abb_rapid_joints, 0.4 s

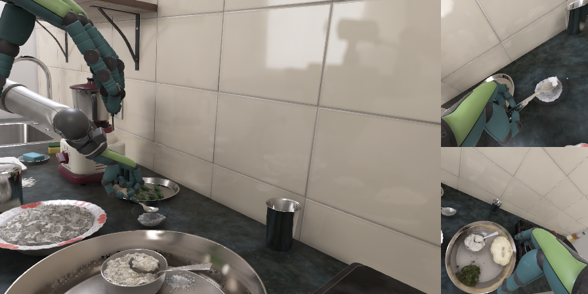R joints 101 51 -68 115 76 -97 59, 506 -199 328, 0 0 -100, 100 0 0, 96, tips 15 -12 123, 21 106 124, 4 106 125, -13 107 122, -28 104 102. L joints 77 47 -90 100 42 -66 89, 625 211 36, 8 -16 -98, -93 -36 -2, 2, tips 18 -33 107, 19 -58 108, 6 -44 68, -9 -41 61, -21 -40 55. Camera 539 -602 374, 37 90 -23, 93 -36 7
T_ROB_R: MoveAbsJ [101.1,51.4,-68.4,114.6,75.9,-97.2,59.4], vmax, fine, tool0;
T_ROB_R: g_MoveTo 96.0;
T_ROB_R: Set_thumb [14.9,-12.0,123.1];
T_ROB_R: Set_index [21.1,105.6,124.2];
T_ROB_R: Set_middle [3.9,106.3,125.3];
T_ROB_R: Set_ring [-12.6,106.7,121.6];
T_ROB_R: Set_little [-28.2,104.3,102.2];
T_ROB_L: MoveAbsJ [77.1,47.1,-90.3,99.6,42.3,-66.0,88.5], vmax, fine, tool0;
T_ROB_L: g_MoveTo 2.4;
T_ROB_L: Set_thumb [17.6,-33.2,106.7];
T_ROB_L: Set_index [18.5,-57.6,108.4];
T_ROB_L: Set_middle [6.1,-43.6,68.5];
T_ROB_L: Set_ring [-9.5,-40.7,61.4];
T_ROB_L: Set_little [-21.0,-40.4,55.0];

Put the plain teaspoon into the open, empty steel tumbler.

T_ROB_L: MoveAbsJ [75.4,49.3,-89.1,101.1,40.7,-62.0,90.7], vmax, fine, tool0;
T_ROB_L: g_MoveTo 0.3;
T_ROB_L: Set_thumb [17.9,-37.2,104.6];
T_ROB_L: Set_index [19.3,-52.8,106.0];
T_ROB_L: Set_middle [6.0,-43.7,68.3];
T_ROB_L: Set_ring [-9.6,-40.7,61.5];
T_ROB_L: Set_little [-20.7,-40.5,55.0];
